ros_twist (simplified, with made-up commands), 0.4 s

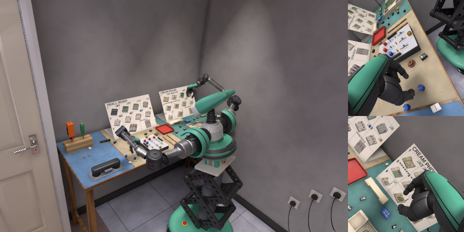R 472 -330 291, 2 1 -100, 98 18 2, 13, tips 15 28 124, 15 67 126, 7 44 74, -10 40 66, -21 39 59. L 442 365 71, 0 0 -100, 4 100 0, 15, tips 15 -25 125, 15 -68 125, 6 -44 74, -10 -40 66, -22 -39 60. Base. Camera -560 1319 1065, 52 -72 -45, -78 -62 8

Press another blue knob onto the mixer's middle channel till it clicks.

right_twist: {linear: {x: 0.000, y: 0.000, z: 0.000}, angular: {x: 0.00, y: 0.00, z: 0.00}}
right_gripper: {position: 0.013}
right_thumb: {thumb_x: 0.000, thumb_y: 0.000, thumb_z: 0.000}
right_index: {index_x: 0.000, index_y: 0.000, index_z: 0.000}
right_middle: {middle_x: 0.000, middle_y: 0.000, middle_z: 0.000}
right_ring: {ring_x: 0.000, ring_y: 0.000, ring_z: 0.000}
right_little: {little_x: 0.000, little_y: 0.000, little_z: 0.000}
left_twist: {linear: {x: -0.001, y: 0.005, z: -0.030}, angular: {x: 0.00, y: 0.00, z: 0.00}}
left_gripper: {position: 0.016}
left_thumb: {thumb_x: 0.000, thumb_y: 0.000, thumb_z: 0.000}
left_index: {index_x: 0.000, index_y: 0.000, index_z: 0.000}
left_middle: {middle_x: 0.000, middle_y: 0.000, middle_z: 0.000}
left_ring: {ring_x: 0.000, ring_y: 0.000, ring_z: 0.000}
left_little: {little_x: 0.000, little_y: 0.000, little_z: 0.000}
cmd_vel: {linear: {x: 0.000, y: 0.000}, angular: {z: 0.000}}
